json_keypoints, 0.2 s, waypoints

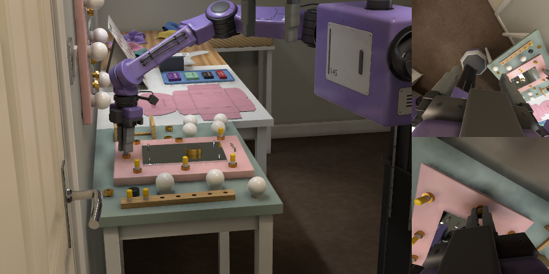R 602 -392 57, 7 3 -100, 43 -90 0, 13. L 420 180 453, 0 0 -100, 46 -89 0, 94. Base. Camera 967 1364 662, -31 -90 -31, -94 33 -2
{"right": {"points": [592.7, -396.5, 177.0, 594.5, -377.3, 57.4, 608.9, -407.5, 57.4]}, "left": {"points": [419.4, 180.3, 573.4, 446.0, 129.5, 453.5, 393.2, 230.5, 453.2]}, "base": [0.0, 0.0, 0.000]}

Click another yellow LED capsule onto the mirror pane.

{"right": {"points": [592.6, -396.5, 160.7, 597.3, -383.3, 41.1, 605.9, -401.4, 41.1]}, "left": {"points": [419.7, 180.5, 573.3, 446.3, 129.7, 453.4, 393.4, 230.7, 453.1]}, "base": [0.2, 0.0, 0.000]}
